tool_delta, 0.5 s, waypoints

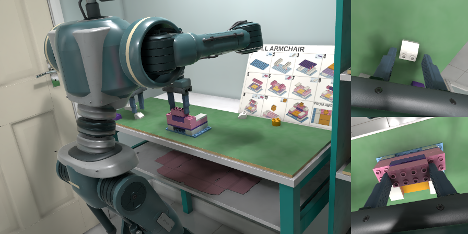R -37 424 1223, 0 100 -1, -71 1 71, 62. L -229 475 1449, 0 100 0, -53 0 -85, 44. Base. Camera 531, -4 35 94, 99 12 0

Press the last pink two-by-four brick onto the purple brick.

R500499522500500499490 L500500500 B500500500
